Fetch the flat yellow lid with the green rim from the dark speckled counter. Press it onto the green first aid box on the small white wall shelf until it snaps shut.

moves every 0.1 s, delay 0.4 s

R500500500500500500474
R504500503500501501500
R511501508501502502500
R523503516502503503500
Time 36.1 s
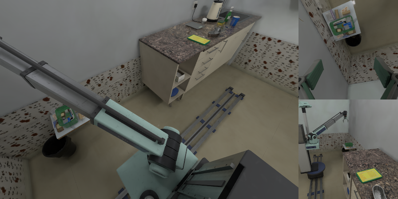C553 R318581361490599504538507408096e344535351

R534505523503505504500
R545506531504506505500
R553507537504508507500
R559508541504508507500
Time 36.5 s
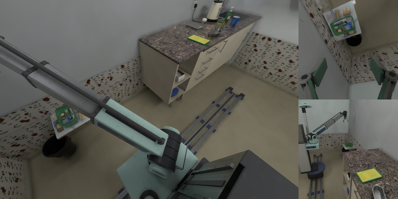C553 R320581363489599505536508407073e346535351

R562509543504509508500
R562509543505509507500
R562509543505509507500
R562508543505509506500
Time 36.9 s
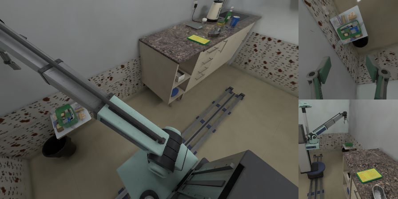C553 R335583374483598510528514405070e362538357

R563508543504509506500
R563508543504509506500
R562509543503509506500
R562509543503509505500
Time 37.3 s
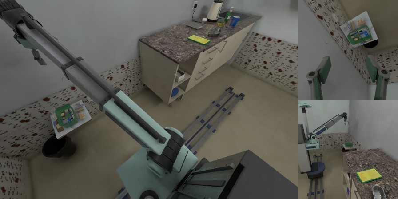C553 R357586389476595517516521404070e386543366

R562509543503509505500
R562509543503509504500
R563509543502510504500
R563509543502510503500
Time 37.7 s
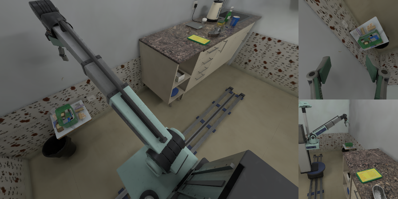C553 R379589404471593524504526403070e409548375

R563509543501509503500
R562509542501509503500
R562509543500509502500
R563508543500509502500
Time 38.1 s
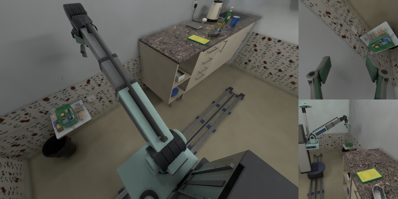C553 R401592420468590530491528404070e430552385

R563508543499509501500
R563508543498509501500
R562509542498509501500
R563509542498508502500
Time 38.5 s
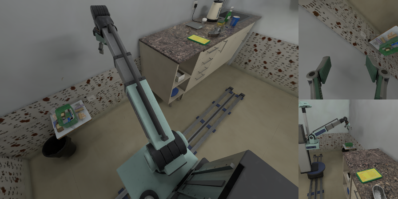C553 R423595435469589533480528406070e449556395

R563509542498508502500
R563508543498509502500
R563509543497509502500
R563509543497509502500
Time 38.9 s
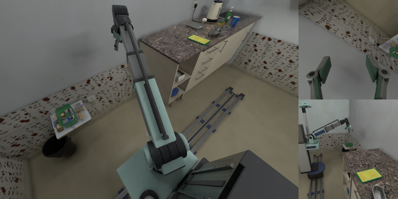C553 R445598450471589534470526408070e467558408

R563509542497508502500
R562508542497508502500
R562509542497508502500
R563509543497508503500
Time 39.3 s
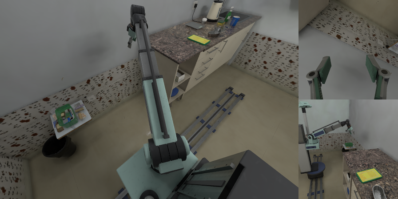C553 R467602465471589534460521411070e485561422

R563509543497508503500
R563509543497509503500
R562509542496509503500
R563508542496509503500
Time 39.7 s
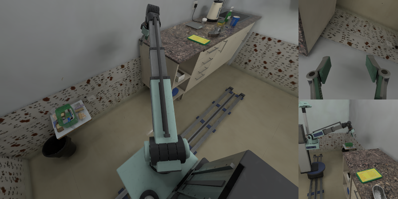C553 R489605480472590534451517414070e504563436

R563509542496508503500
R562509543497508503500
R562508542497508503500
R559508540497508503500
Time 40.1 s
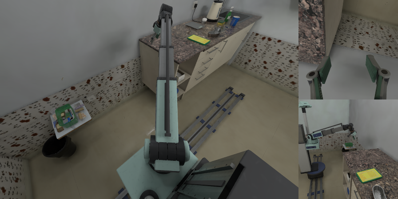C553 R510608496472590533442511419070e523565452

R554508536497507503500
R543506529497505502500
R533504522498504501500
R520503513
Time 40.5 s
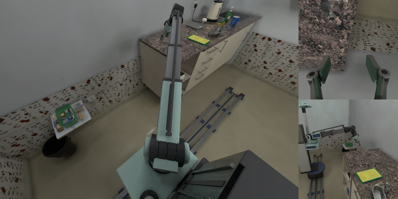C553 R532611511471590531434505425070e543567467

R510502506
R502501502500501500500
hold
R500500500
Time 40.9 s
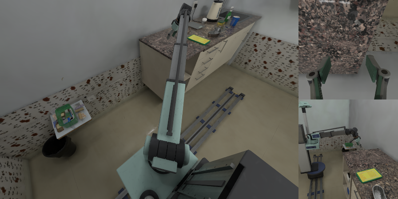C553 R547613521470591530429500429070e558568479

hold
B500497500
B500490500
B500479500
B500468500
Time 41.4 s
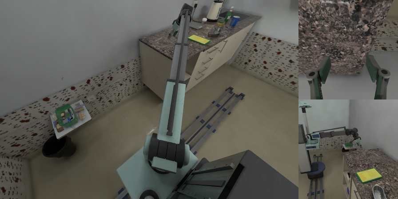C553 R549613522471591530428500430070e560568481

B500458500
B500450499
B500443499
B500437499
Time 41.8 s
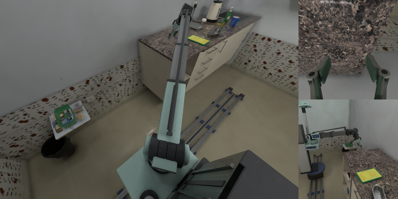C553 R549613522471591530428500430070e560568481

B500433500
B500430500
B500430499
B500431499
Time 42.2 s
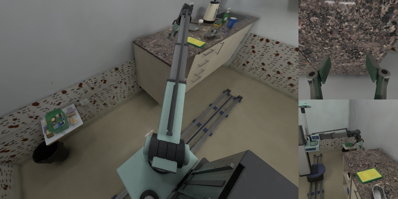C553 R549613522471591530428500430070e560568481

B500433499
B500437500
B500443500
B500451500
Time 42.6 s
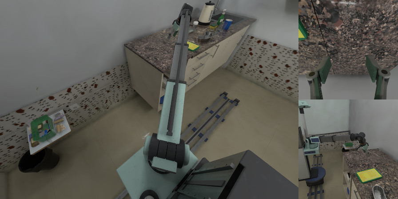C553 R549613522471591530428500430070e560568481

B500460499
B500469499
B500479500
B500489500
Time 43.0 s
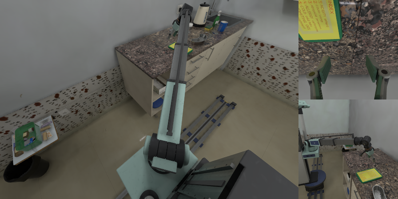C553 R549613522471591530428500430070e560568481

hold
hold
hold
hold
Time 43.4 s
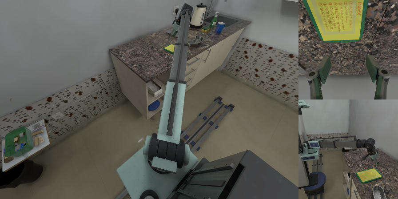C553 R548613522471591530428500430070e560568481

R497504505
R493510511501500501500
R486520522
R481528531502500502500
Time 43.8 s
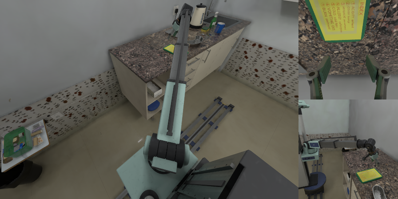C553 R549613522471591530428500430070e560568481

R477534536502500502500
R478538535502500502500
R482538528502500502500
R486538521
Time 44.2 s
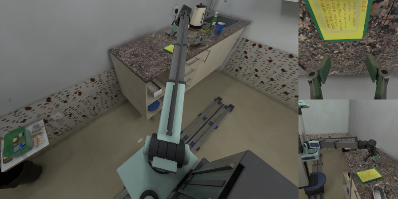C553 R547616525470590531428500430070e559571484

R493533512
R498527504
R506517495
R514509486
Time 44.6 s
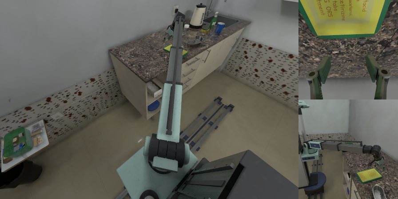C553 R539629537468589533429500430070e553583494

R521503479
R524501474
R525500473
R526500473
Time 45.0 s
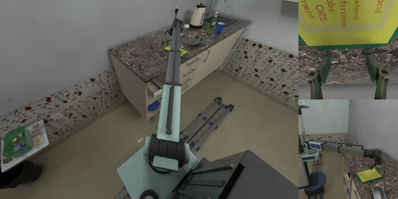C553 R537639539467588533428500430070e552592496

R527500473
R526500473
R522500477
R517499482500500500500
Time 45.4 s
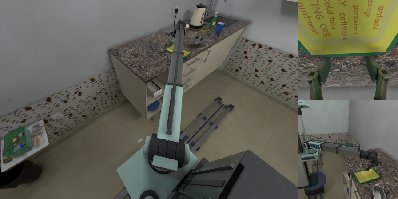C553 R545640531467588533428500430070e559593488

R509493490
R503486497501499500500
R500475500505495500500
R501468500510491501500
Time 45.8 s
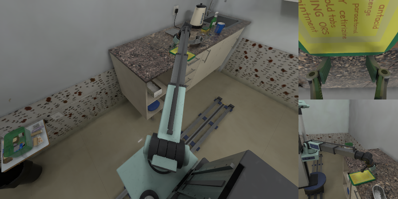C553 R554640522467588534428500430070e567593479

R508467492516487500500
R516472484520484499480
R525482474524482498500
R534490466527482497500
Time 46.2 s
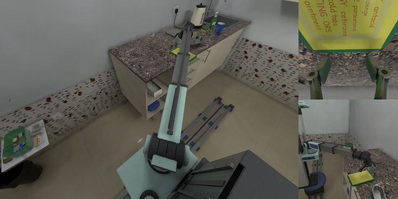C553 R556635520467588534430501429070e569590476

R539496460528483497500
R541498457529483496500
R541498457529483496500
R541499457529483496500
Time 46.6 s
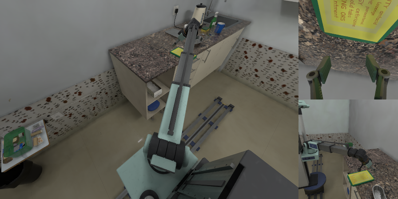C553 R561625515460579546443518420066e576585466

R541499457529483496500
R541498457529483495500
R540501458529484495500
R538504460530486494500
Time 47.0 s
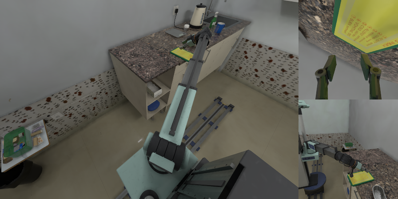C553 R575624501451562562462548421050e592593444

R536508462530488494500
R534511464531489494500
R532514467531491494500
R529515471529493494500
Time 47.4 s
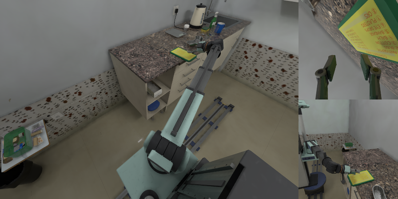C553 R589624486441541569480575437050e610603426

R522514478523495495500
R515510485517497496500
R507506492
hold
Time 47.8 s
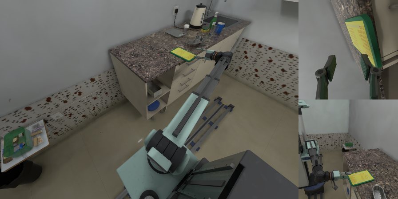C553 R602627473433519572492594467050e624617413

hold
hold
R499505501501500499490
R498511502503500499500
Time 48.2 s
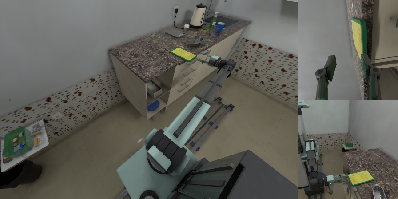C553 R608631467431506572498599490050e631628408

R495521504505500499500
R492527506506500499500
R487526511506500499500
R484520515505500499500
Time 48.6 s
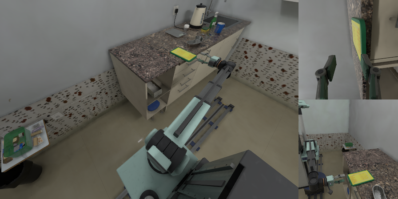C553 R608632467430505572499600491050e631628407

R481511519
R481505520
R483501517
R487500514
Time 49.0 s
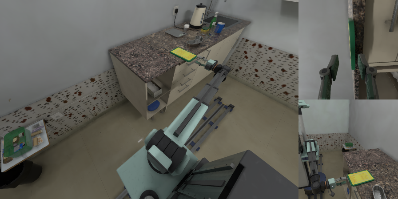C553 R605640469430501572500600498040e629637409

R492500508
hold
hold
R500500500500500500460
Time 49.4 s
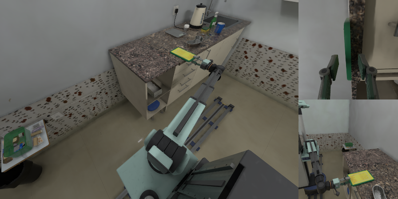C553 R599642476430500572500600500040e623640415

hold
hold
hold
hold
hold
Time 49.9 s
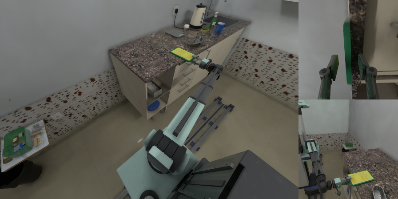C553 R597642477431500572500600500040e621640416

R500500500
R500495500
R501488499500500500500
R502477498501500501500
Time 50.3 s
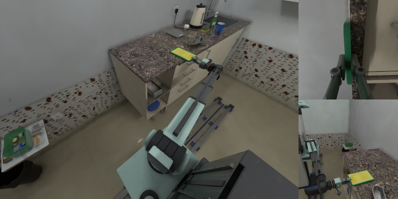C553 R597642477431499572500600500009e621640417

R502469498502500502500
R502470498503500503500
R502477498
R501487499
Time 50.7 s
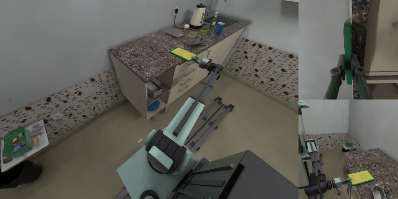C553 R597641477431499572499600501009e621639416

hold
R500499500
hold
hold
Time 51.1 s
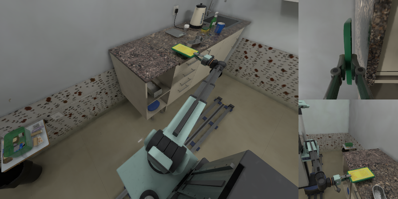C553 R598631476431496572497600503009e622633416

B500501500
B500505500
B500509500
B500514500
B500519500
B500524500
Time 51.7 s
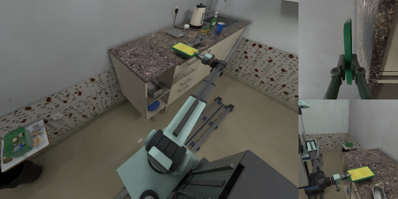C553 R598630476431495572497600503009e622632416

B500528500
B500532500
B499537500
B499541500
